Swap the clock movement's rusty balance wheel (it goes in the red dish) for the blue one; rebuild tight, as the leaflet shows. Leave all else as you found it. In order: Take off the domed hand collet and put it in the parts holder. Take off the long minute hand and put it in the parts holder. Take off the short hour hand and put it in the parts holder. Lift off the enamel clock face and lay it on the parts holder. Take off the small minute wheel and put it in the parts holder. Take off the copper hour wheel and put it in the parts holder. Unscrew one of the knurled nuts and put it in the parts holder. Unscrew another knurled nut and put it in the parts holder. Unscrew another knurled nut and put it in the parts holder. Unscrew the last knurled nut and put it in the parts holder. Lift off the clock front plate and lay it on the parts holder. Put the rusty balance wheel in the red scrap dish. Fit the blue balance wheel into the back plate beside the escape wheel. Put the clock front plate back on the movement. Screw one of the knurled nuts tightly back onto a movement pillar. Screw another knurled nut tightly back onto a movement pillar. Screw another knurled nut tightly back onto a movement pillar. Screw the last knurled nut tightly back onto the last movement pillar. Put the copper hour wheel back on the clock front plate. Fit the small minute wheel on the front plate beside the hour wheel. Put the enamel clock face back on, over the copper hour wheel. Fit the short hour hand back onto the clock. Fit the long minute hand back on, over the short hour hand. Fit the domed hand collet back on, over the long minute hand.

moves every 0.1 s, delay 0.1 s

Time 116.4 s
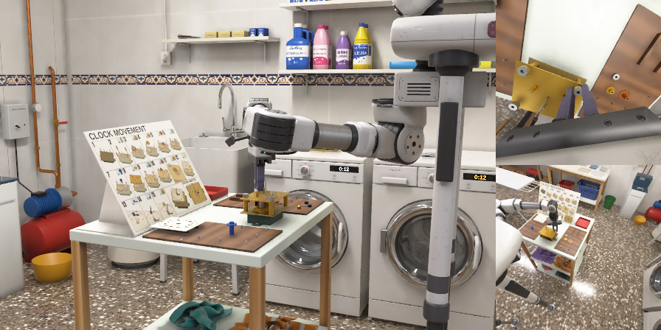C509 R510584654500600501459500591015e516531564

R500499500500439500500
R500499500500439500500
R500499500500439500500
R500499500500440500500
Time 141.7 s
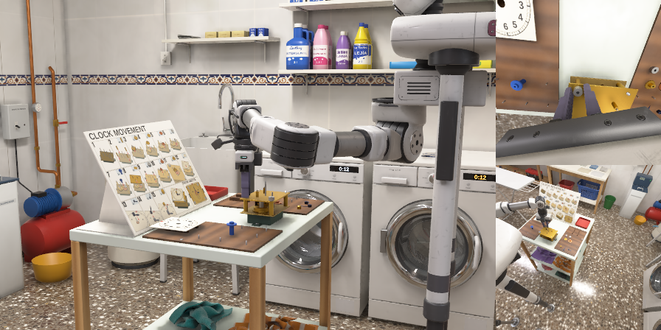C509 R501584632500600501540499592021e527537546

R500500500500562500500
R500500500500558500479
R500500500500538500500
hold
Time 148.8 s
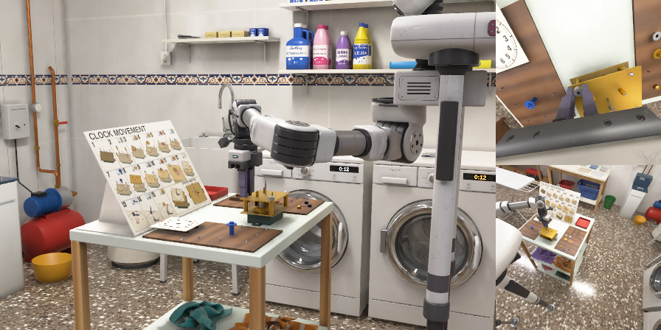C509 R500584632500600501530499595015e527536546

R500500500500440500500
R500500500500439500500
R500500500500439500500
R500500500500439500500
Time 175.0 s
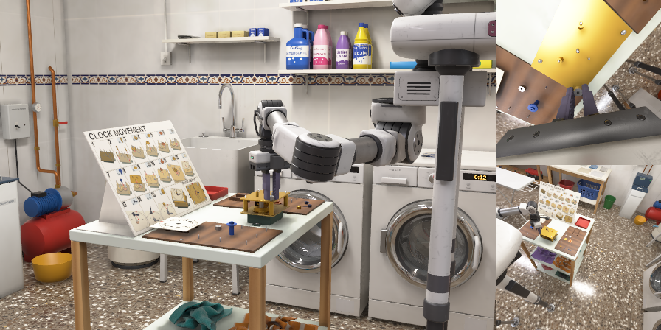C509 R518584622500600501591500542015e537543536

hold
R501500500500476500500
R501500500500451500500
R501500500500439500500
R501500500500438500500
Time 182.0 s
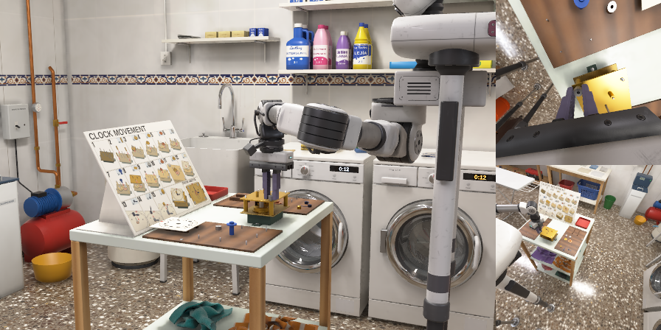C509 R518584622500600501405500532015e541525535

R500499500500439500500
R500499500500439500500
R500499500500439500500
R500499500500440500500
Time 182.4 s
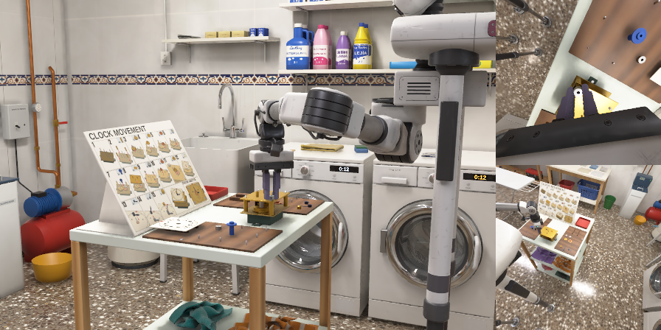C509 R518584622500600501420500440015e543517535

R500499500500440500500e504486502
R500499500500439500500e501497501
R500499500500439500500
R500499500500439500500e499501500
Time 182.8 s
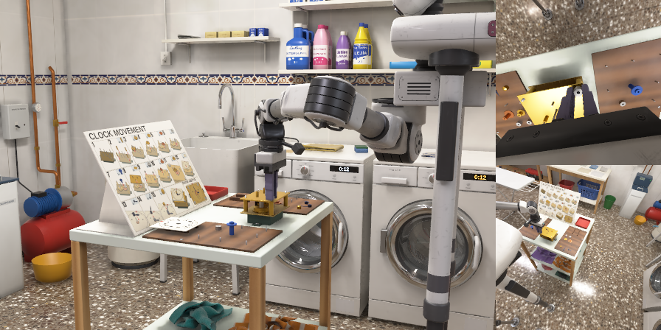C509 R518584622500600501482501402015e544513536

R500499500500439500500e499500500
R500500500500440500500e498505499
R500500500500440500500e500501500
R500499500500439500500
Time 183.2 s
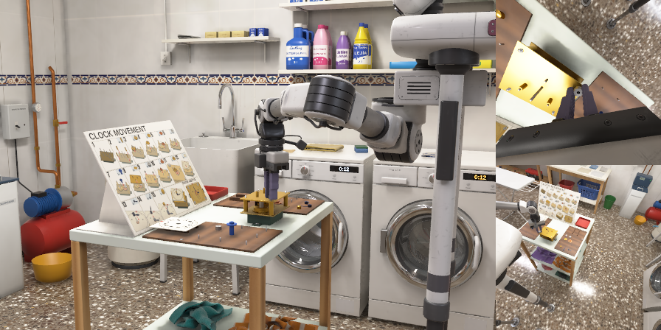C509 R518584622500600501563501422015e543514536

R500498500500439500500e502491503
R500498500500443500500e500500500
R500500500500463500500
hold
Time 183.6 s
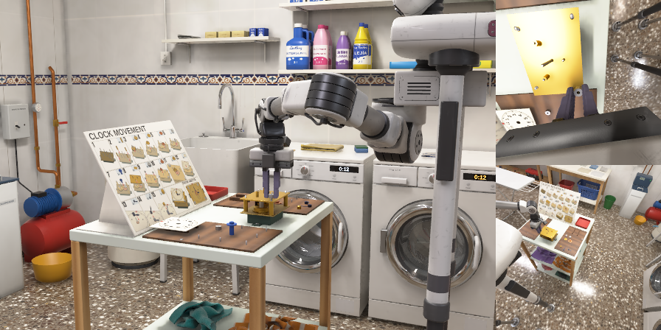C509 R518583622500600500599500485015e544513536

R500500500
hold
R500500500500501500500
R500499500500509500500
R500497500500519500500
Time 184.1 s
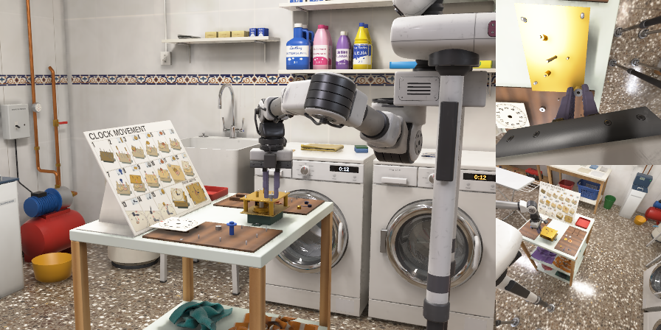C509 R518583622500600500599500485015e544512537

R500496500500532500500
R500496500500542500500e496516496
R499497500500547500500e494520497
R497499500500548500500
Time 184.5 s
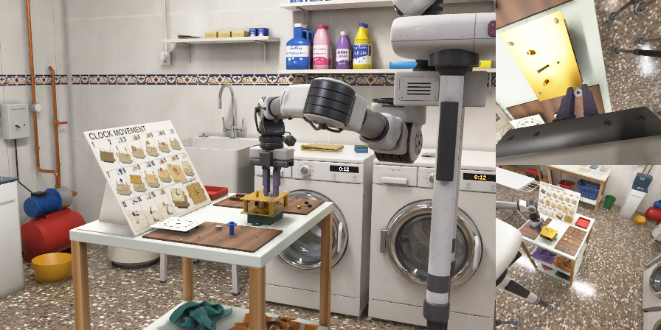C509 R518581622500600500575500434015e542518535

R491500498500548500500
R484500497500548500500
R477500495500549500500
R470502494500549500500
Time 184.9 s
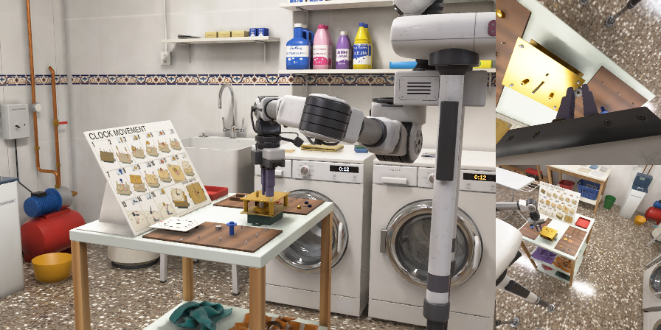C509 R513581621500600501525501403015e540525535

R466505493500549500500
R464510493500549500500e490521505
R465518493500549501500e490523506
R467525493500548501500e491523506
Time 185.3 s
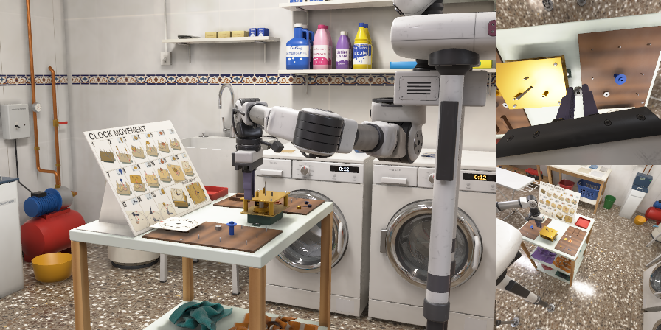C509 R498585618501600501450501414015e536534537

R472529494500549501500
R478529495500549500500
R486525497500549501500
R492519499500549501500
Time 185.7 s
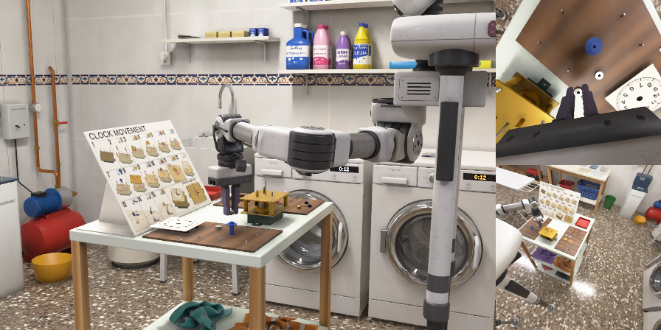C509 R489595616501600501410501457015e534541538

R497513499500549501500
R499508500500547500500
R500505500500538500500
R500503500500527500500
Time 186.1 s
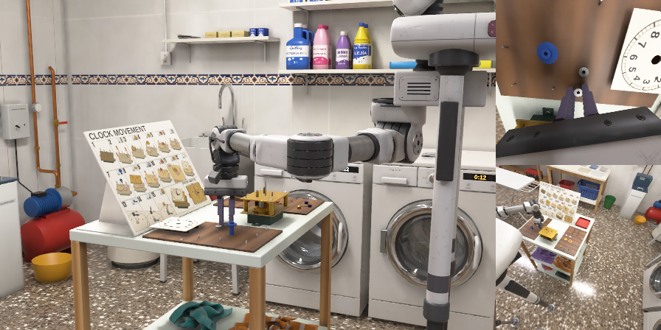C509 R488600616500600501403500523015e534543538

R500501500500514500500e500503500
hold
hold
R500501500500500500500
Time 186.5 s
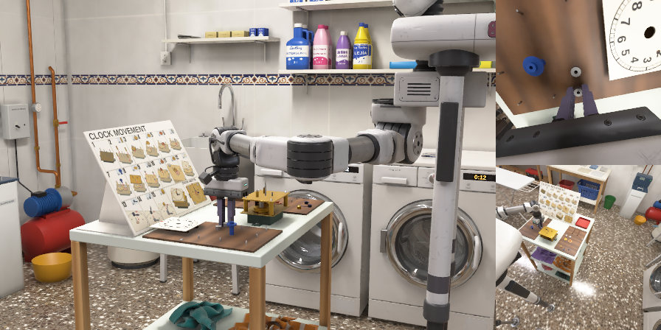C509 R488601616500600501408499540015e534543538

hold
R500501500500500500510
hold
hold
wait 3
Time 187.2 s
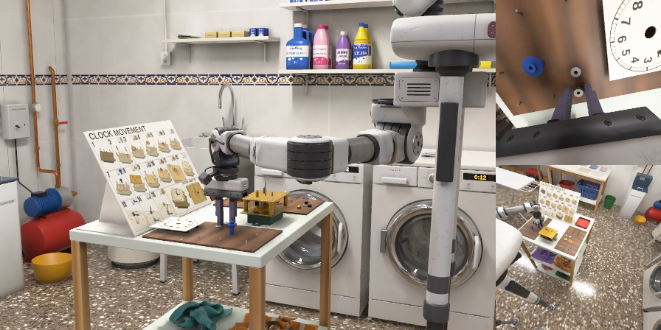C509 R488601616500600501408499540025e534544538

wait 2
R500494500
R500485500500500500540
R501469501500500500540
R503457503500500500540
R511454510500500500540
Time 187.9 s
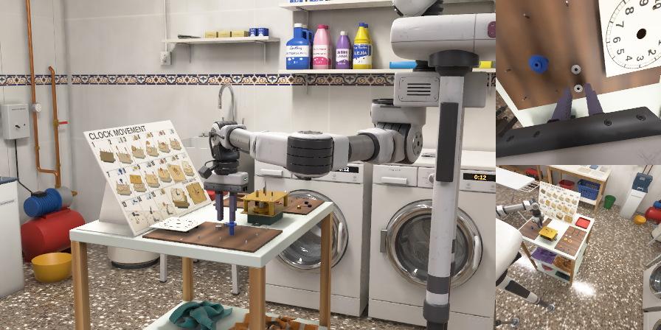C509 R488592616500600501408499540025e534538539

R520460517500500499540
R528475523500501499540
R532489527500501500540
R533498528500500500538
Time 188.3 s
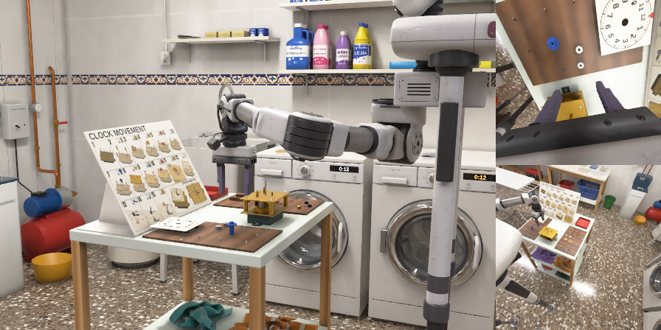C509 R497579623500600501409500540079e532531542

R533500528
R533500527e487499515
R530501525
R522505518
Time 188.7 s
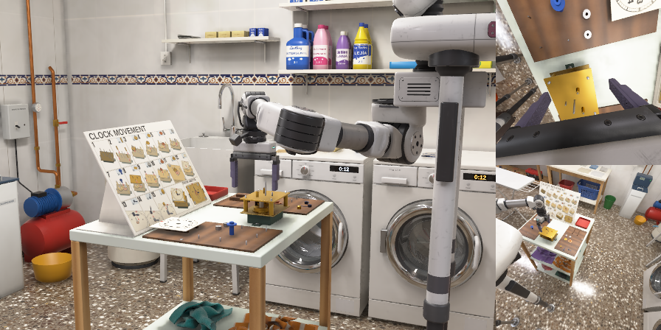C509 R510578635500600500408499540110e527529547

R513511511
R505516505
R502518502
R500515500
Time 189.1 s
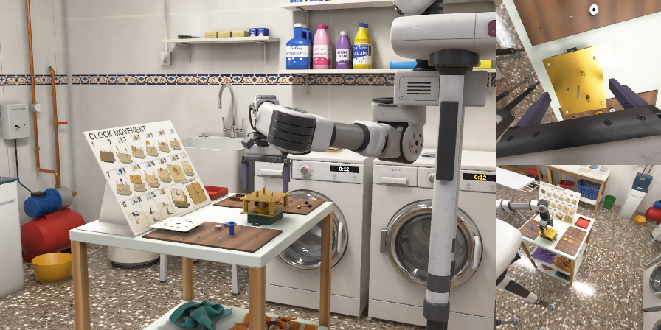C509 R515584639500600501408500540110e525532549

R500509500
R500504500
hold
hold
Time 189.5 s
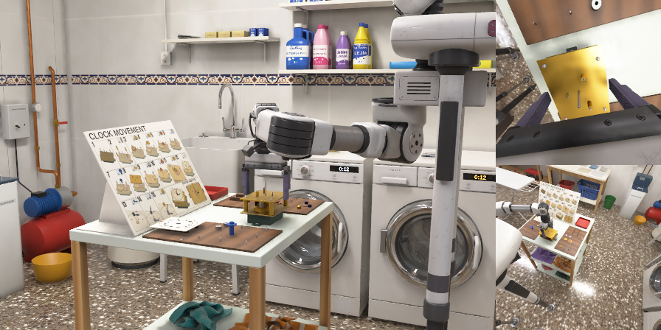C509 R515587639500600501408500540110e525533549

R500500500500500500460
R500500500500500500460
R500500500500500500460
R500500500500500500460
R500500500500500500490
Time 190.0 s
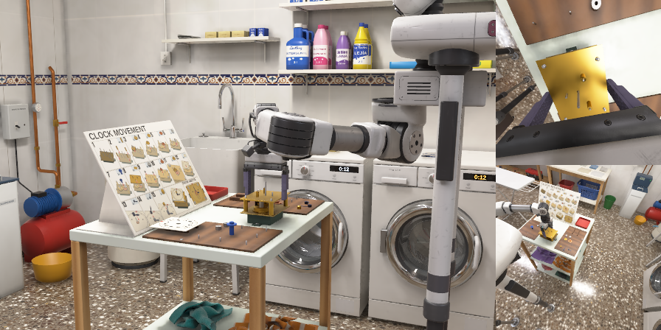C509 R515587639500600501408500540100e525533549

R500500500500500500490
R500500500500500500490
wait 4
R500496500
R500492500
R500485500
R500481500
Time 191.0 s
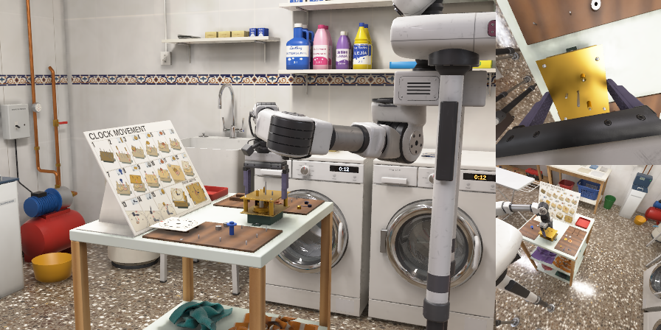C509 R515585639500600501408500540100e525531549

R500478500
R500479500
R500482500
R500486500
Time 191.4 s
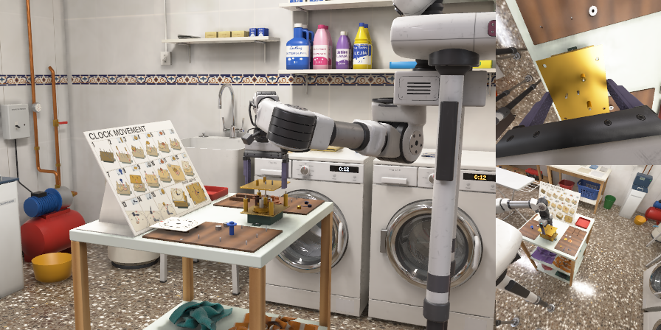C509 R515577639500600501408500540100e525527550

R500491500
R500496502
R497499511
R494499522
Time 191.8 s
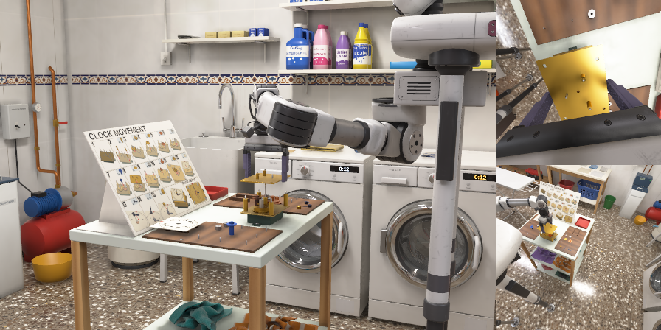C509 R514574640500600501408500540100e524526551

R490499537
R487499548
R486499554
R486500555
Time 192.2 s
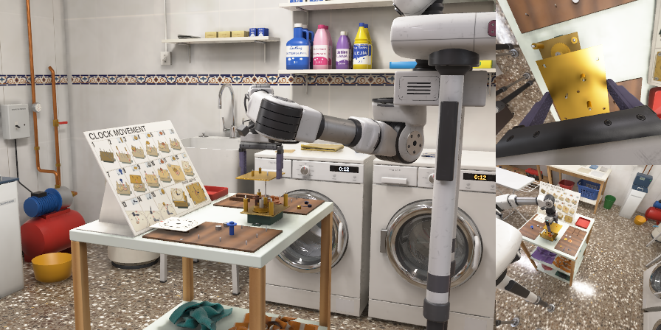C509 R510574655501600500408500540100e515524569

R486502556
R485506556
R485519556
R485532555
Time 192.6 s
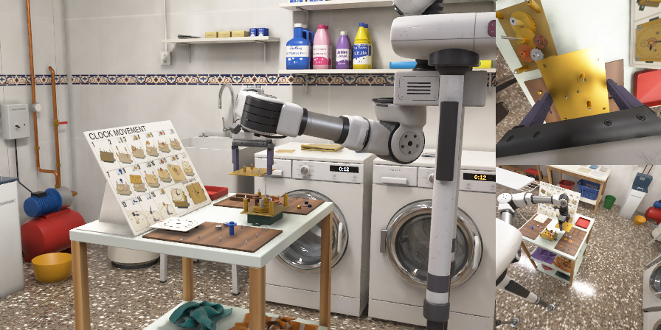C509 R504576678501600500408501540100e508525591

R487543550
R488545543
R492538529
R496526516
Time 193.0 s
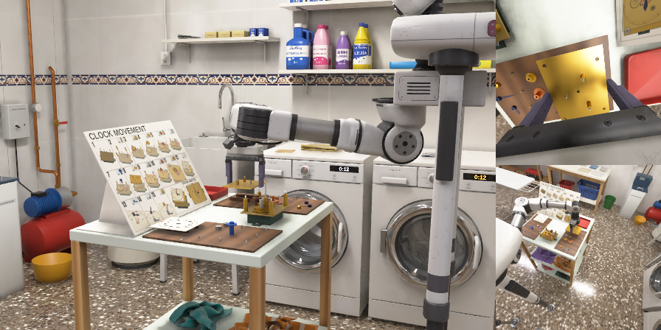C509 R498595698501600500408501540100e506534609

R498514506
R500507502
R500502500
R500500499
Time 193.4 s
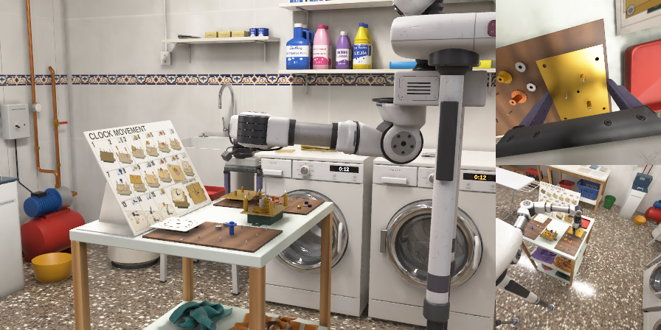C509 R498599700501600501408500540100e506536610

hold
hold
R500500500500500500510
hold
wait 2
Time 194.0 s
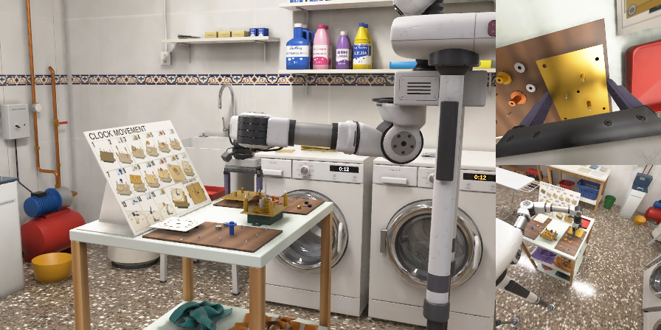C509 R498600700501600501408500540100e506536610

hold
hold
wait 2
R500494500
R500485500500500500460
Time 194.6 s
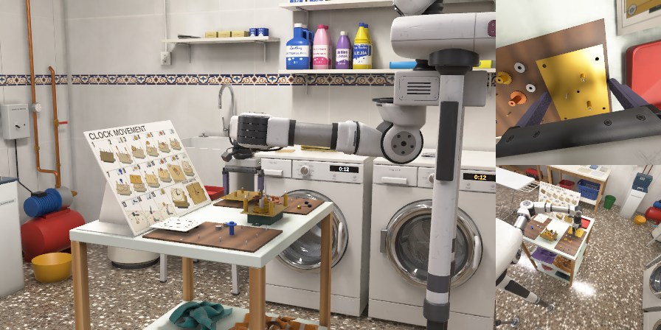C509 R498598700501600501408500540110e506536610

R500469499500501500460
R501459496500503500460
R504462483500513500500
R507475468500526500500e500493468
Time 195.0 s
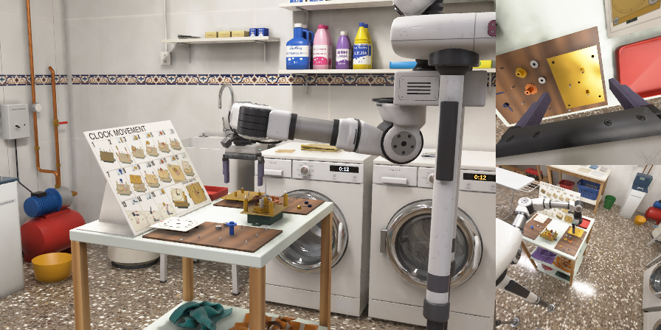C509 R498585697500600501412500547098e507529607

R509488452500539500460
R510497442499547500460
R511500437499551500460
R512501436499552499460
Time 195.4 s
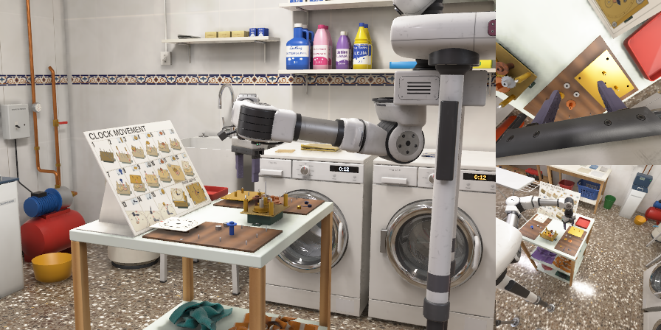C509 R502582675499600501455499589070e509530585

R512501436499552499460
R512501438499551499465
R510500447500543499500e521513450
R508501459499534499500e518513461
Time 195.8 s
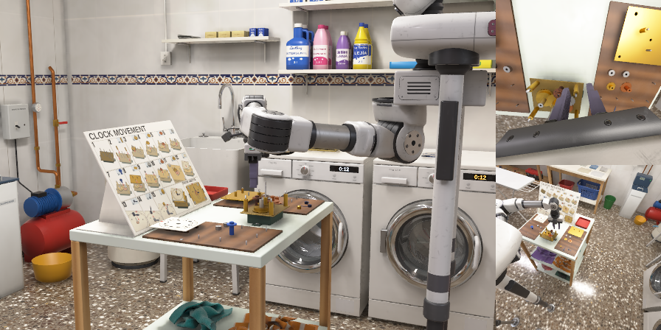C509 R507582651500600501522499598030e517534562

R505501476499520500500
R502501489499509500500
R501502497
R500504499
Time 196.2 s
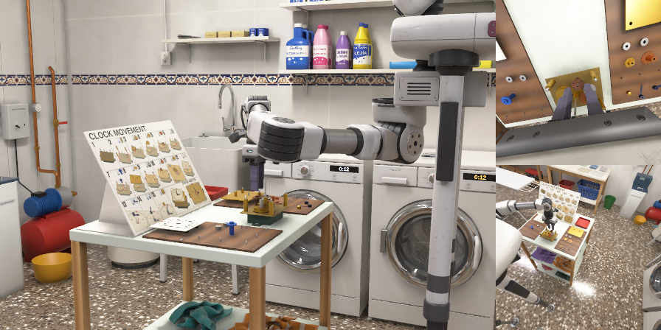C509 R509582645500600501540500592024e520536556

R500505500500500500500
R500505500
R500504500
hold
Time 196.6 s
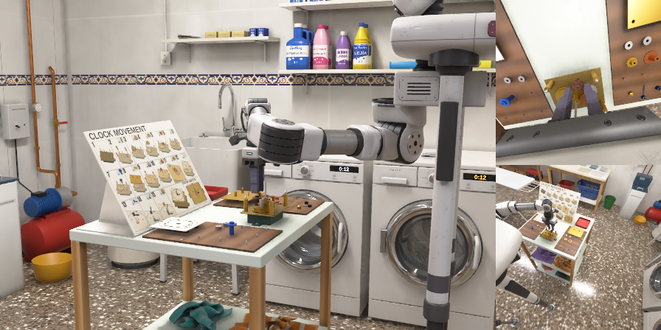C509 R509584645500600501540500592024e520537556

hold
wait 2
R500504500
R500508500
R500508500
